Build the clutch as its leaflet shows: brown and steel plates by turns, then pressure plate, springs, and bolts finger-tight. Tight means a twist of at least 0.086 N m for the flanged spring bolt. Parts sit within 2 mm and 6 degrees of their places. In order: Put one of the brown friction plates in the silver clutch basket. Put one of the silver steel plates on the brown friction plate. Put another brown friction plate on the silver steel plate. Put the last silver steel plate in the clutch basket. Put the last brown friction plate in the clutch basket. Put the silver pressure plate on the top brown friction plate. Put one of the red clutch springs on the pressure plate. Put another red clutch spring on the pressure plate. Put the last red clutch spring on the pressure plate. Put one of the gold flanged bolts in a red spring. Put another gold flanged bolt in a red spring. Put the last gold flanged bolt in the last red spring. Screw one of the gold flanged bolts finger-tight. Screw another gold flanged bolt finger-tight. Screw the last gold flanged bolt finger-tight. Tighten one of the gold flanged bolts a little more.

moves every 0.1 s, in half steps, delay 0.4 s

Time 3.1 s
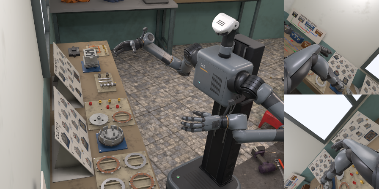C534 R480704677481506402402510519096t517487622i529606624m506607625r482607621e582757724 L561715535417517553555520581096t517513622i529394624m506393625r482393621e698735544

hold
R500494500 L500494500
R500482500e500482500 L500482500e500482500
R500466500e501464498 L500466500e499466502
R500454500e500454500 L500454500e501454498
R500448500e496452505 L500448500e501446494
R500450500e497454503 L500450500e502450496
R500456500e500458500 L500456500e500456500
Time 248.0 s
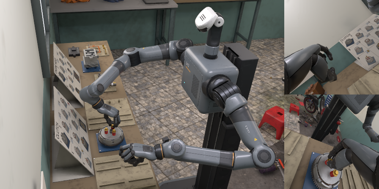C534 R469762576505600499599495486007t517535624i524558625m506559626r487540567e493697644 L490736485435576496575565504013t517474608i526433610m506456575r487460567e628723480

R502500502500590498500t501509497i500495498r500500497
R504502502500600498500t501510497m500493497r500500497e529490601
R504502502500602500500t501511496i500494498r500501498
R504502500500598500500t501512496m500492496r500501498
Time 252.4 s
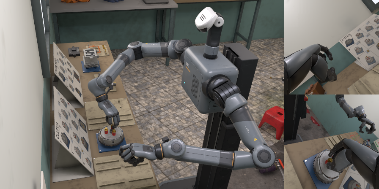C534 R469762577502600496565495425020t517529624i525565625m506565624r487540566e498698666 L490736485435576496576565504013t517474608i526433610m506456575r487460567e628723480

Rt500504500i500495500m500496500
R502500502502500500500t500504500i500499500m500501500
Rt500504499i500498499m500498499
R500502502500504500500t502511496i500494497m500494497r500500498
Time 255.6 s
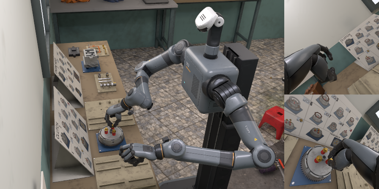C534 R469763575494600501402494519004t516538623i524557624m506559624r487542557e510727660 L490736485435576496575565504013t517474608i526433610m506456575r487460567e628723480

R500496500500474500500t500499500i500502500m500502500
R500496500500440500500t500498500i500503500m500502500e500462562
R502498502500408500500t500498500i500503500m500503500
R503498506498394500500t501494500i501505500m500504500r500499503
R503498506498392500500t501494500i500505500r500499505e509422579
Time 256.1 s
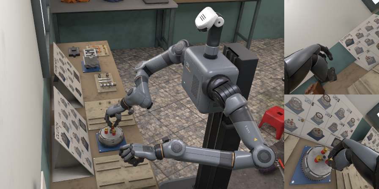C534 R469762575495600501401495515006t516536623i524557624m506560625r487542557e510727661 L490737485435576496575565504013t517474608i526433610m506456575r487460567e628723480

R502500504498396500500r500498506
R500500502498402500500r500499506
R498498502498412500500r500500505
R496496504498422500500
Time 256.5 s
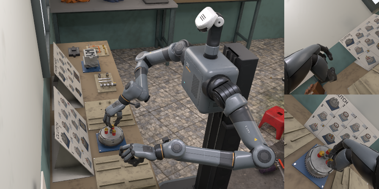C534 R469762575495600499407495465012t516534623i525560624m506563625r487542557e511716677 L490737485435576496575565504013t517474608i526433610m506456575r487460567e628723480

R495498506498426498500i500501501
R496498504498426498500
R498498500500422500500e478524460
R498498498500418500500
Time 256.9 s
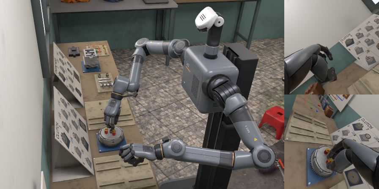C534 R470762576498600497464496407020t517528623i525565624m506565625r487540565e509699684 L490737485435576496575565504013t517474608i526433610m506456575r487460567e628723480

R498500498500406498500
R498498498500394498500t500501501i500498500m500498500
R498498498500390498500t500502500i500496499m500498499
R498500498500394498500t501508498i499494498m500495498r500500498
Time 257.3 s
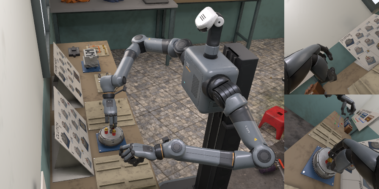C534 R469762576500600496521496402021t517528623i525566625m506565625r487541566e503695677 L490736485435576496575565504013t517474608i526433610m506456575r487460567e628723480

R500500498502410500500t500504500i499494500m500495500r500500501e479494404
R500502498502432500500r500500501
R500502500502462500500t500501501i500497501m500497501
Rt500503500i500500499m500502500
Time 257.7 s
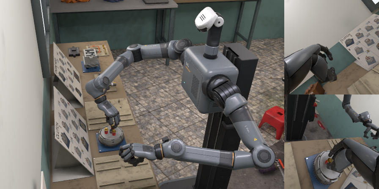C534 R469762576504600496582495443019t517529624i525564625m506564625r487541566e496700658 L490736485435576496576565504013t517474608i526433610m506456575r487460567e628723480

R500500502502500500500t500504500
Rt500502499i500497499m500498499
R500500500500502500500t501505498i500495499m500494499r500500498
R502500500500506500500r500500497
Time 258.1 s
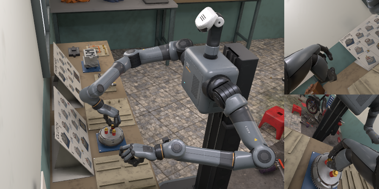C534 R469762576505600499599495491010t517533623i525559625m506559625r487541567e493699643 L490737485435576496575565504013t517474608i526433610m506456575r487460567e628723480

R502500500500522500500t501506498i500496499
R500500500500544500500t501507498m500496498r500500497
R502500502500572500500t500508498i500496499m500496498r500500497e511500573
R502500502500594500500t500509498i500495499m500495498r500500497
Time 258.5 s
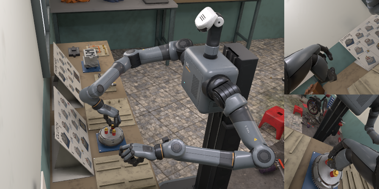C534 R468762576505600500599495490007t517536623i524557624m506560625r487541567e493699643 L490737485435576496576565504013t517474608i526433610m506456575r487460567e628723480

R504500502500602498500t500509497m500494497r500500497
R504500500498604498500t501511497i499493498m500493497r500501498e537486602
R504502500500600500500t502512496m500492496r500501498
R504502500500594500500t502513495i499493497
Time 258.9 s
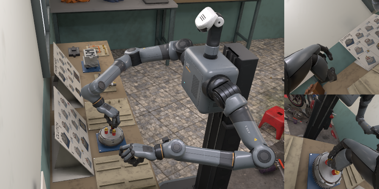C534 R469762576504600498591495458005t517536623i524556624m506559625r487541562e495700653 L490737485435576496576565504013t517474608i526433610m506456575r487460567e628723480

R504502500500586500500t502514495i499492497m500491496
R504502500498580500500t502515495i499491497m500490496e532512541
R504502498498578498500e535544531
R504502498500580498500t502517494i499490496m500489495r500501499
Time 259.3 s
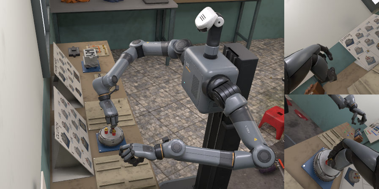C534 R469763576502600496544495410005t516537623i524556625m506559625r487541560e502697674 L490736485435576496575565504013t517474608i526433610m506456575r487460567e628723480

R504502496500584500500
R504502496500592500500t502518493i499489495m500488494r500501498
R502502496500600500500
R500502496502604500500
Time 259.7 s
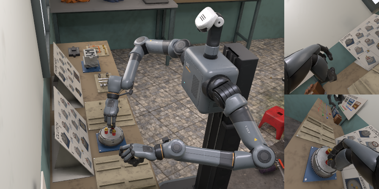C534 R469763576499600495473495404004t517537623i524555625m506559625r487542559e509699683 L490737485435576496576565504013t517474608i526433610m506456575r487460567e628723480

R500502496502606498500e492570413
R500502496502594498500e482544412
R498502498502576500500
R500502498502548500500
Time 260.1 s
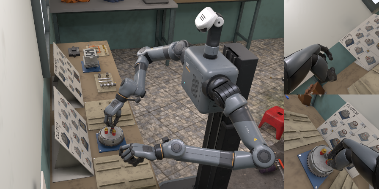C534 R469763575496600497418495443004t516537623i524555625m506559625r486543557e513716680 L490736485435576496576565504013t517474608i526433610m506456575r487460567e628723480

R500500500500520498500
R500500500500506498500
hold
Rt502512496i499492497m500491496
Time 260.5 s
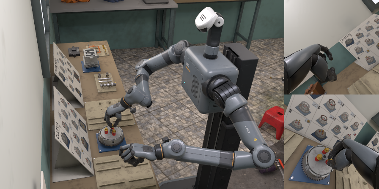C534 R469763575494600500401494510004t516537623i524555624m506558625r486543557e511727662 L490737485435576496576565504013t517474608i526433610m506456575r487460567e628723480

R502500500500498500500t501506499i500496499m500496499
Rt499500500i500501500m500500499
R502498500500492500500t500499500m500501500
R500496500500482500500t500498500i500502500m500502500e496486522
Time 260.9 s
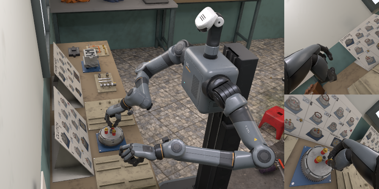C534 R469763575495600501402495519004t516537623i524555624m506559625r486543557e511729659 L490736485435576496576565504013t517474608i526433610m506456575r487460567e628723480

R500496502500454500500t500498500i500502500m500502500
R502498502500418500500t500497500i500503500m500503500
R504500504498398500500t500494500i501507500m500505500r500499504e509434595
R503498506498392500500i501507500r500498506
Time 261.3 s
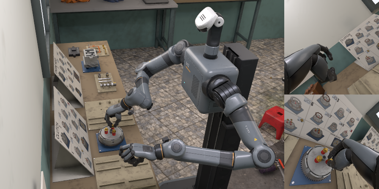C534 R469763575495600501402495517006t516536623i524556625m506560625r486543557e511728660 L490736485435576496576565504013t517474608i526433610m506456575r487460567e628723480

R502498504498394500500m500502499r500498507
R500498502498400500500r500499505
R500498504498406500500r500499504
R496498504498416500500t501500500
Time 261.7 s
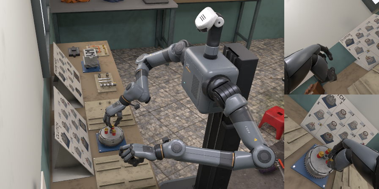C534 R469762575495600499404495472012t516533623i525559625m506563625r486543557e512719675 L490737485435576496575565504013t517474608i526433610m506456575r487460567e628723480

R494498503498424500500
R496498504498426498500
R496498502500422498500
R498498500500418500500
